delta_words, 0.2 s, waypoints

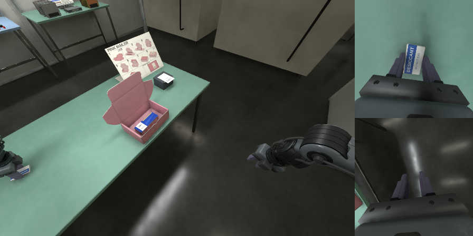R 333 568 208, -4 97 23, 74 19 -65, 30. L -793 693 197, -25 96 -10, -55 -6 83, 45. Base. Head 8 52. Camera 711, 0 79 61, 100 0 0

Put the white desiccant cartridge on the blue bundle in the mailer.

R right 0 tipaway 0 L up 1 near 1 tipaway 0 close 6 B500500500
